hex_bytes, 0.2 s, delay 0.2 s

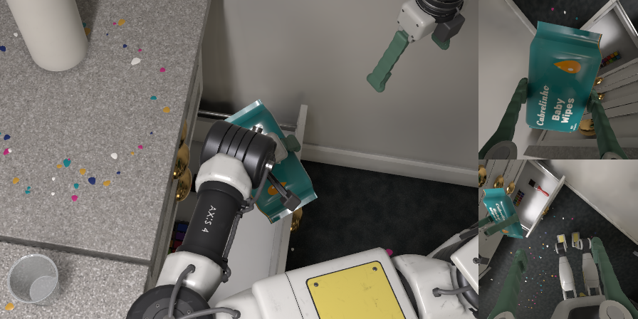R 299 934 600, 0 100 0, 81 0 58, 124. L 80 1172 527, 17 91 39, -84 33 -42, 110. Camera 1818, 3 91 41, 100 -3 0

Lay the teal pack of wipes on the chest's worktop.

8008008008008008000006E591B63B7878A28D030C
